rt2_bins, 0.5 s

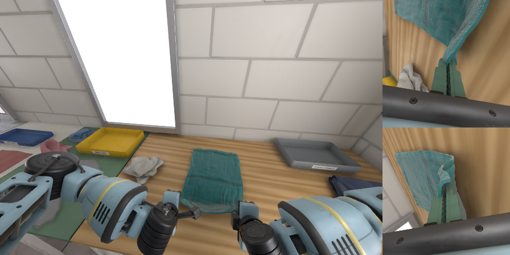R 422 -129 896, 70 -1 -72, -72 1 -70, 3. L 425 106 896, 70 -1 -71, -71 0 -70, 3. Base. Head 8 32. Camera 166 12 1402, 84 12 -53, 14 -99 0

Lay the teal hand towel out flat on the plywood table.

0 98 126 86 128 139 128 253 98 127 86 128 140 128 255 128 128 128 128 128
